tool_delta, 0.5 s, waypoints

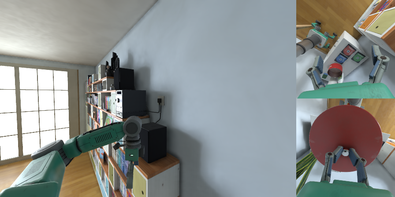R 302 350 82, 0 100 1, -57 0 82, 19. L -64 351 475, 0 100 1, 8 -1 100, 116. Base. Head 55 3. Camera 761, 0 4 100, 100 0 0

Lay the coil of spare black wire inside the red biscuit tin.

R495512501500501499482 L504512507501499499500 B538537500 E498502
